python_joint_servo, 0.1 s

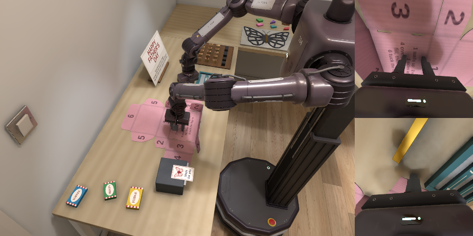R joints 83 31 -126 70 -50 7 4, 529 -251 12, 0 0 -100, -77 -64 0, 0. L joints 82 10 -126 65 -44 11 62, 526 40 15, 0 -17 -99, 100 1 0, 40. Torso joints 797. Base. Camera 393 814 939, 12 -67 -74, -98 -20 2
right.servo_j([1.450, 0.536, -2.204, 1.218, -0.879, 0.122, 0.063])
right.gripper.move(0.000)
left.servo_j([1.426, 0.167, -2.191, 1.138, -0.769, 0.199, 1.089])
left.gripper.move(0.040)
torso.move(0.797)
base.move(0.000, 0.000, 0.000)

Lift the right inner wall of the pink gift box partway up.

right.servo_j([1.449, 0.519, -2.201, 1.207, -0.882, 0.127, 0.061])
left.servo_j([1.403, 0.158, -2.199, 1.113, -0.751, 0.199, 1.080])
torso.move(0.796)
